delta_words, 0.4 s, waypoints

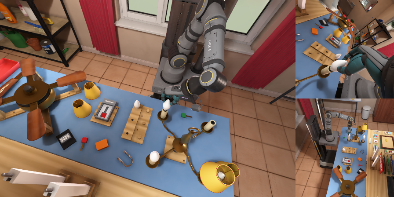R 119 497 315, -1 100 0, -90 -1 43, 11, tips 13 23 104, 14 56 105, 6 37 53. Base. Camera 1511, 5 83 55, 100 -6 0

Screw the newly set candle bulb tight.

R right 1 down 2 cw 23 close 11t502510498i501487496m500500501 B500500500
